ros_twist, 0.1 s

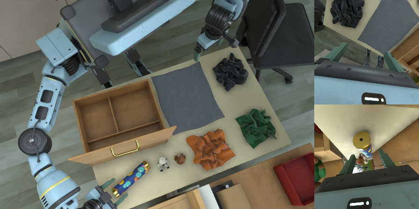R 587 -384 860, -7 76 -64, -100 -5 5, 67. L 402 219 1035, 0 0 -100, 0 -100 0, 110. Base. Camera 724 -314 2017, -26 22 -94, 63 78 1

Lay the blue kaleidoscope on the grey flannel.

right_twist: {linear: {x: 0.003, y: 0.037, z: -0.076}, angular: {x: 0.00, y: 0.00, z: 0.00}}
right_gripper: {position: 0.067}
left_twist: {linear: {x: 0.000, y: 0.000, z: 0.000}, angular: {x: 0.00, y: 0.00, z: 0.00}}
left_gripper: {position: 0.110}
cmd_vel: {linear: {x: 0.000, y: 0.000}, angular: {z: 0.00}}
